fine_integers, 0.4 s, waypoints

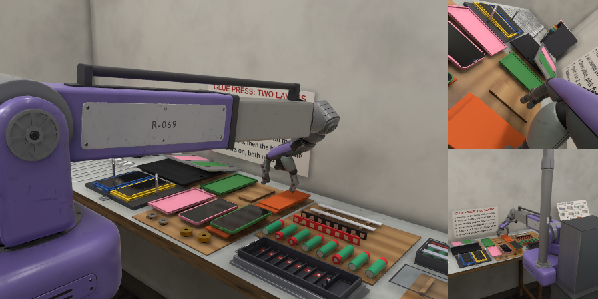R 758 85 854, 8 2 -100, 0 100 2, 72, tips 15 4 122, 24 91 123, 6 91 123, -8 31 78, -18 32 70. Base. Camera -128 -519 1237, 71 65 -27, 68 -73 2
75847,8509,85366,-54,30631,264,7200,1517,412,12190,2381,9105,12253,636,9119,12307,-843,3143,7835,-1800,3198,7025,0,0,0

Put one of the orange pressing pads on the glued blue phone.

77391,5523,83818,-59,30714,215,7237,1519,377,12165,2374,9034,12246,632,9140,12308,-929,3134,7786,-1811,3251,7060,3,-1,-2
